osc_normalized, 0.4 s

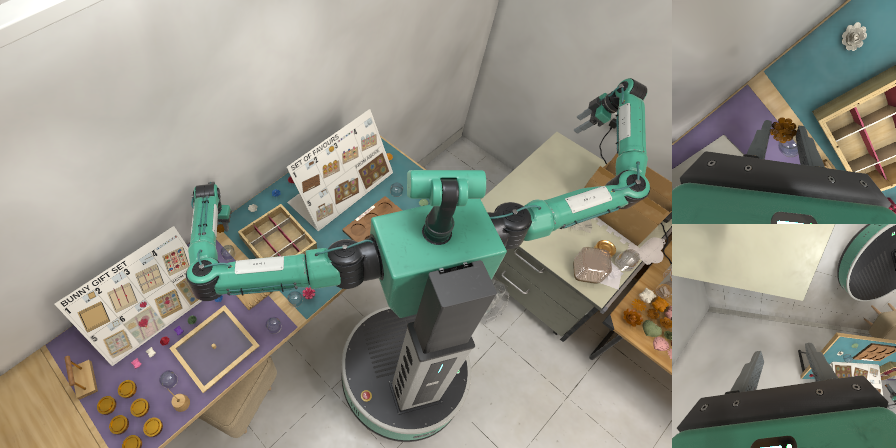R 475 -750 282, 28 36 -89, -79 61 0, 62. L 499 627 88, 0 0 -100, -30 -95 -1, 37. Base. Camera -562 411 1630, 53 -11 -84, -24 -97 -2

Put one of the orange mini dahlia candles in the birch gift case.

[-0.001, -0.003, -0.001, 0.000, 0.000, 0.000, -0.12, -0.126, -0.522, 0.009, 0.005, -0.002, -0.047, 0.50, 0.000, 0.000, 0.000]
